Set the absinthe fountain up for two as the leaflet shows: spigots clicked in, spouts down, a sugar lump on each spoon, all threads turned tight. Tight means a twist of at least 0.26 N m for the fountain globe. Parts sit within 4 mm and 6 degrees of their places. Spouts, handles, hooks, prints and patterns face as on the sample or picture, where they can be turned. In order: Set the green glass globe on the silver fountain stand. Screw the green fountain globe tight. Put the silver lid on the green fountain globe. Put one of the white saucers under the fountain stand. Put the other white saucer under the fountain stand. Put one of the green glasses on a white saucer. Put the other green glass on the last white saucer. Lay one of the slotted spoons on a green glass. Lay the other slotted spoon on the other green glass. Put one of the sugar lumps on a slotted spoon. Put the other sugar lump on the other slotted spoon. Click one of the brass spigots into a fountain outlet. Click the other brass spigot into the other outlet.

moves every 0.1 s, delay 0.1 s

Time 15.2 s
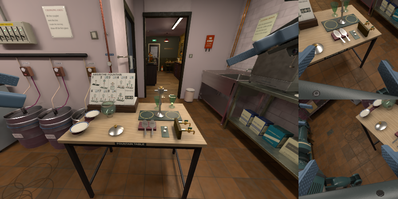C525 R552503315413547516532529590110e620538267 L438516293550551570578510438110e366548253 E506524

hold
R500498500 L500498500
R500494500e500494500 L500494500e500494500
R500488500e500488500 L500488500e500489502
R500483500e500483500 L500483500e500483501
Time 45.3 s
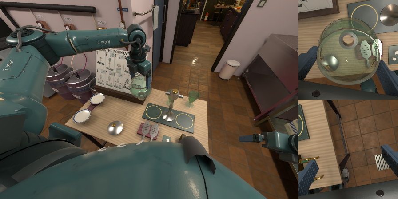C549 R605604280512594532594500465110e628541193 L488583353500600505581503442098e417531326 E520549

L514488499500481498500
L514487499500481499500
L515487498500481499500
L516487498500482499500
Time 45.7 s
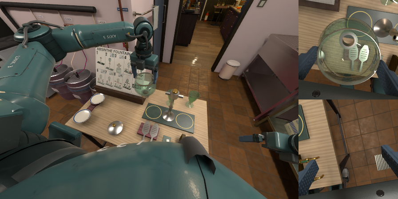C549 R605604280512594532594500465110e628541193 L493579352500600505593502464098e421530327 E520549

L515487499500482499500
L515487498500481499500
L516486498500481499500
L512489499500486499500
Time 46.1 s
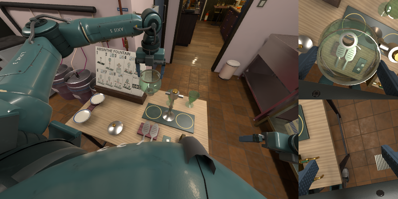C549 R605604280512594532594500465110e628541193 L501573351500600504600500496098e429526329 E520549

L506494500
L501498499500499500500
hold
hold
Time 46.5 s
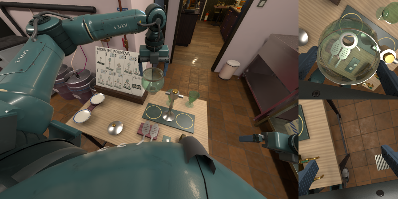C549 R605604280512594532594500465110e628541193 L503571351500600504600500501098e431526329 E520549

hold
L507494499500492500500
L514489499500484499500
L518486498500481499500e517489501
L517486497500481499500e516488500
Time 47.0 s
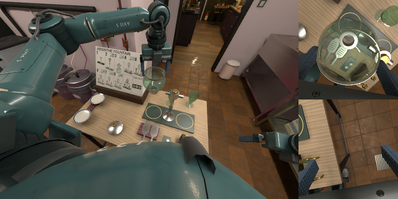C549 R605604280512594532594500465110e628541193 L506569351500600504599499513098e434525330 E520549

L517486497500482499500
L518486498500482499500
L519486498500481499500
L519487497500481499500
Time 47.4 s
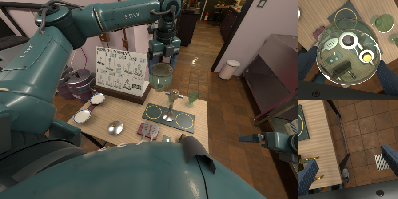C549 R605604280512594532594500465110e628541194 L514563350500600504590498544098e444520330 E520549

L519487496499482500500
L520488496499482500500
L521491496500482499500
L521494497500482499500
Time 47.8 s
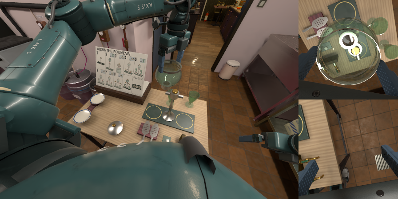C549 R605604280512594532594500465110e628541194 L523558348500600502574498568098e453517329 E520549

L519497497499484500500
L517501496499486500500
L514504497499489500500
L510505498499492500500
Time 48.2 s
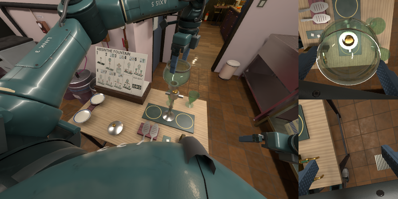C549 R605604280512594532594500465110e628541194 L530558347500600501557499582098e459516328 E520549

L506505499500495499500
L503505499500497499500
L501503499
hold
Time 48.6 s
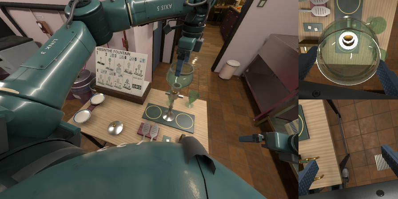C549 R605604280512594532594500465110e628541194 L534561346501600500550499587098e462517327 E520549

hold
hold
L499499500
L499500500
L499502500
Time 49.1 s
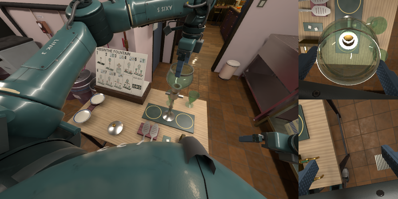C549 R605604280512594532594500465110e628541194 L534561346501600500550500587098e462517327 E520549

L499504500
L499505500
L499505500
L499504500
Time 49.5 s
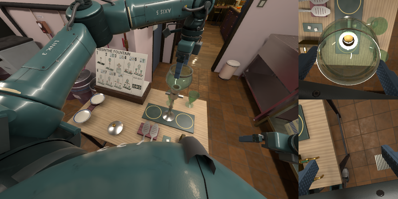C549 R605604280512594532594500465110e628541194 L533564346501600500550499587098e461519328 E520549

L500502499
hold
L500500499500500501500
hold
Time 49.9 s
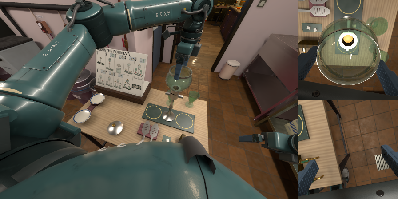C549 R605604280512594532594500465110e628541193 L533564347501600500549499587098e461519328 E520549

hold
L500500499499507500500
L500500500499517500500
L500500500499532500500
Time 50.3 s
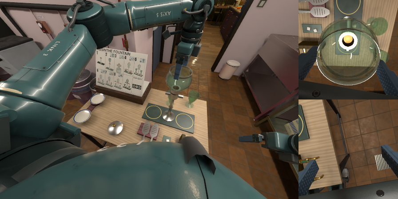C549 R605604280512594532594500465110e628541194 L533564347500600500553499585098e461519328 E520549

L500500500499545501500
L500500500499550501500
L501500500499551501500
L501500500499551501500
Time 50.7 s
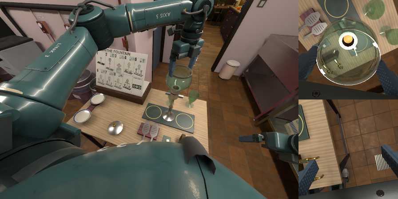C549 R605604280512594532594500465110e628541194 L533564347501600500595499530098e461521329 E520549

L501500500499551501500
L501500500500551501500
L501500500500551501500
L501500500500551501500
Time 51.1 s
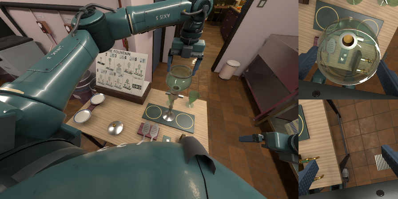C549 R605604280512594532594500465110e629541194 L533565347501600500589499454098e462523329 E520549

L502500500500551501500
L502500500501551501500
L502500499501551500500
L502500499501551500500
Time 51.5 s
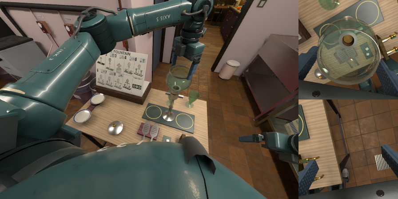C549 R605604280512594532594500465110e629541194 L533565347500600499532499405098e462524329 E520549

L502500499501551500500
L502500499501552500500
L502500499501552500500
L502500499500551500500
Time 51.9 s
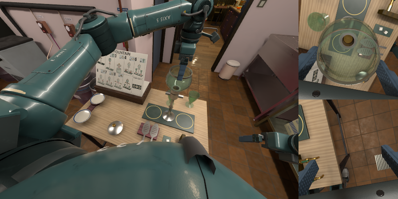C549 R605604280512594532594500465110e628541194 L533565347500600499465499406098e462525329 E520549

L502500498500551500500
L501500498500551500500
L501500498500551500500
L501500498500551500500
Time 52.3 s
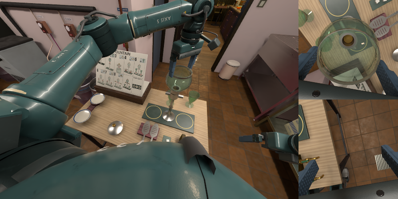C549 R605604280512594532594500465110e628541193 L533565347500600500409500458098e463526329 E520549

L501500498499551500500
L501500498499552500500
L501500498499552500500
L501500499499551500500
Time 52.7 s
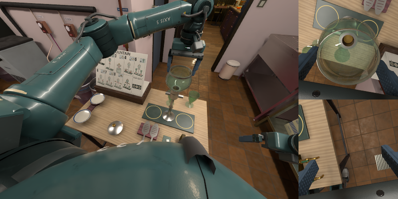C549 R605604280512594532594500465110e628541193 L533565347500600500410500543098e462527329 E520549

L501500499499549500500
L501500499500540500500
L501500499500529500500
L500500499500515500500
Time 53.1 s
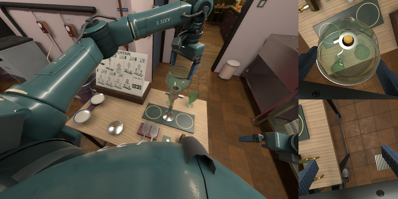C549 R605604280512594532594500465110e628541194 L533565347500600500451500587098e463528330 E520549

L500500499500505500500
hold
hold
L500501499500500500512
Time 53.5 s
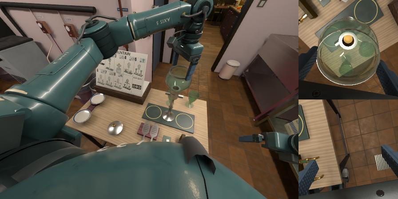C549 R605604280512594532594500465110e628541194 L533565347500600500463500593098e462528330 E520549

L500501500500498500500
L500500500500492500500
L499499501500483500500
L499500500500468500500
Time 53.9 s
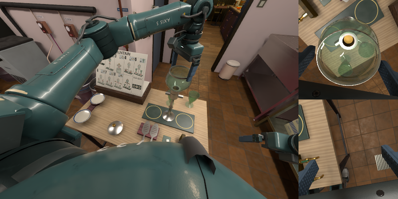C549 R605604280512594532594500465110e628541194 L533565347500600500459500591110e462528330 E520549

L500500500500454500500
L500500500500449500500
L500500500500448500500
L500500500500448500500
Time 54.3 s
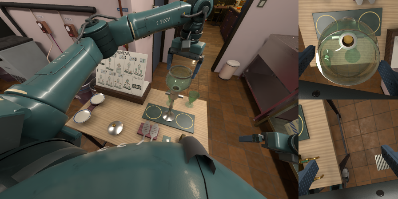C549 R605604280512594532594500465110e628541194 L533565347500600500409500542110e462527330 E520549

L500500500500448500500
L500500500500447500500
L500500500501447500500e498493499
L500499500501448500500
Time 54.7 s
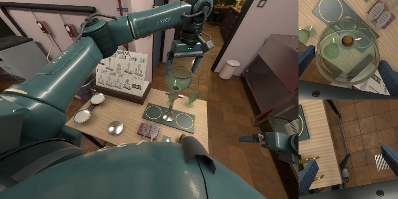C549 R605604280512594532594500465110e628541194 L533565347500600500407500464110e462526329 E520549

L500499500500448499500
L500500501500448499500
L500500500500448500500
L500500500500448500500
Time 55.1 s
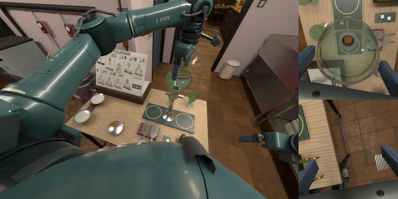C549 R605604280512594532594500465110e628541194 L533565347500600500459500409110e462525329 E520549

L501500500500448500500
L500500500500447500500
L500500500500447500500
L500500500500448500500
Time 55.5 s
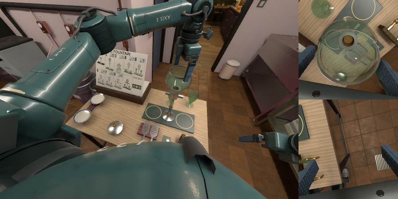C549 R605604280512594532594500465110e628541194 L533565347500600500537500407110e462524329 E520549

L500500500500448500500
L500500500501448500500
L500500500501448500500
L500500500500448500500
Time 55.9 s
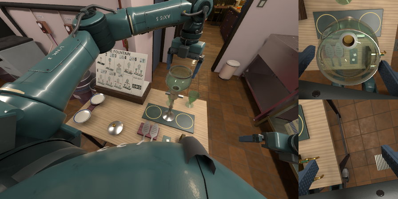C549 R605604280512594532594500465110e628541194 L533565347500600500592500461110e462522329 E520549

L500500500500448500500
L500500500500447500500
L500500499500447500500
L500500500500448500500
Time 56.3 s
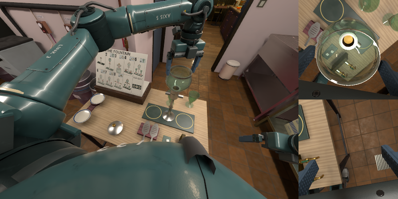C549 R605604280512594532594500465110e628541194 L533565347500600500596500529110e462521329 E520549

L500500500500448500500
L500500500500448500500
L500500500500450500483
L500500500500459500500e499493498
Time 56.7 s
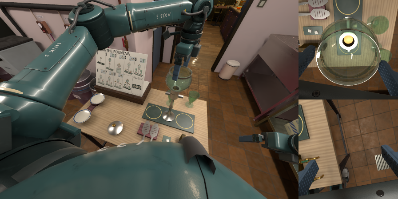C549 R605604280512594532594500465110e628541194 L533565347500600500538500592110e461519328 E520549

L500500500500471500500
L500500500500485500500
hold
L500500500500507500500
